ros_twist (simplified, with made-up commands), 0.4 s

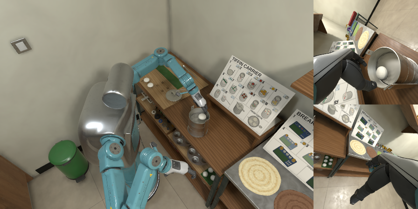R 401 -313 1052, 0 0 -100, 100 0 0, 96, tips 15 -12 123, 21 106 124, 4 106 125. L 561 154 941, 25 16 -96, -59 81 -2, 38, tips 15 -10 124, 15 -82 126, 6 -44 74. Base. Camera 389 -669 1947, -9 65 -75, 100 4 -9

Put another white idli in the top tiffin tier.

right_twist: {linear: {x: 0.000, y: 0.000, z: 0.000}, angular: {x: 0.00, y: 0.00, z: 0.00}}
right_gripper: {position: 0.096}
right_thumb: {thumb_x: 0.000, thumb_y: 0.000, thumb_z: 0.000}
right_index: {index_x: 0.000, index_y: 0.000, index_z: 0.000}
right_middle: {middle_x: 0.000, middle_y: 0.000, middle_z: 0.000}
left_twist: {linear: {x: -0.135, y: 0.161, z: 0.028}, angular: {x: -0.08, y: 0.13, z: -0.18}}
left_gripper: {position: 0.038}
left_thumb: {thumb_x: 0.000, thumb_y: 0.000, thumb_z: 0.000}
left_index: {index_x: 0.000, index_y: 0.000, index_z: 0.000}
left_middle: {middle_x: 0.000, middle_y: 0.000, middle_z: 0.000}
cmd_vel: {linear: {x: 0.000, y: 0.000}, angular: {z: 0.000}}
